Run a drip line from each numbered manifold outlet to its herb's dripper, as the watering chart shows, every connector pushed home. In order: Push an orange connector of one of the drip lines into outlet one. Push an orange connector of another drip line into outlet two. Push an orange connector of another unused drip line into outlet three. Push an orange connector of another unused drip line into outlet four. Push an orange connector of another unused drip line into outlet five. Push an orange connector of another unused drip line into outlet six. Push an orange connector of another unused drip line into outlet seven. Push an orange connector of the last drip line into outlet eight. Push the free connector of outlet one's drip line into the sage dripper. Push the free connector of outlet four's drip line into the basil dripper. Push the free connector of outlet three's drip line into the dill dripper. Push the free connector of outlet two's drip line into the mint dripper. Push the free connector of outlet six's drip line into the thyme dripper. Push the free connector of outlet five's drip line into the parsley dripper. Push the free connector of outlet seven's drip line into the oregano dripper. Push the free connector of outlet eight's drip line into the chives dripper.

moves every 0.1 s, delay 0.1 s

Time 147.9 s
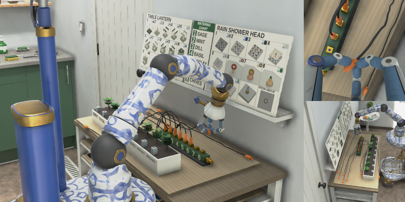C518 R562660645483593532590502543008t500485632i508507631m496509630e512576577

R492492494516493509500t500518488i482487482m514486484
R492495493516493509500
R493497493516493508500
R493499493516493508500e515505486
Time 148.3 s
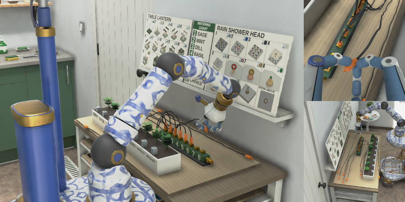C518 R558657643468581549585501553008t500486632i508508631m496509631e517573568

R493502493516493509500e517509489
R493503494516493509500
R494504494516494509500
R495506494516494508500
